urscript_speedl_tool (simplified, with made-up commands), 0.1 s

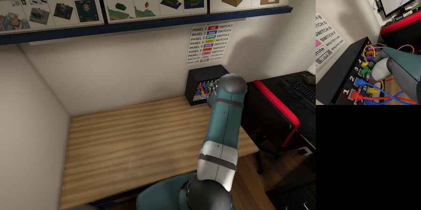R 368 704 797, -30 33 89, 95 16 27, 0, tips 11 36 124, 16 57 127, 7 45 63. Base. Head -15 49. Camera 1725, 0 75 66, 100 0 0

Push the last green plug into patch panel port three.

speedl(in_tool([0.009, -0.001, 0.023, 0.00, 0.00, 0.00]), a=5)
rq_move(255)
set_thumb([0.000, 0.000, 0.000])
set_index([0.000, 0.000, 0.000])
set_middle([0.000, 0.000, 0.000])
set_base([0.000, 0.000, 0.00])
set_head([0.00, 0.00])
